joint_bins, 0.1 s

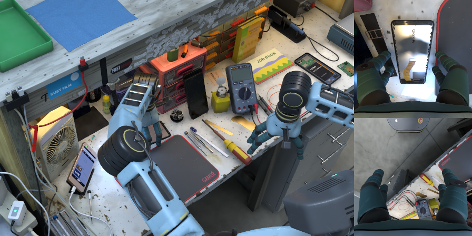R joints 119 7 -89 81 118 -98 -14, 409 46 195, 0 0 -100, 0 100 0, 112, tips 19 -66 131, 19 66 131, -19 66 131, -19 -66 131. L joints -56 134 33 69 -56 72 -139, 548 418 19, -1 0 -100, -81 -58 0, 87, tips 19 52 131, 19 -52 131, -19 -52 131, -19 52 131. Torso joints 490. Camera -345 278 1158, 65 3 -76, 10 -99 4

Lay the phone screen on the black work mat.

128 128 128 128 128 128 128 255 128 128 128 128 128 128 128 128 128 128 128 128 127 128 128 128 128 128 128 200 128 128 128 128 128 128 128 128 128 128 128 128 128
